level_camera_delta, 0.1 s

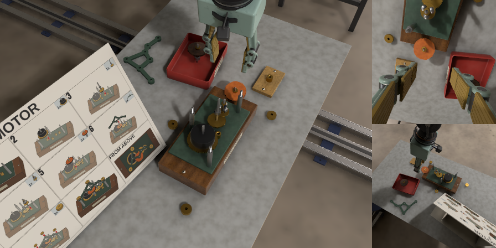R 111 683 691, 9 97 23, -91 -2 41, 72. Camera 834, 0 81 58, 100 0 0

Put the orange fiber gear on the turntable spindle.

R517521472504501496500
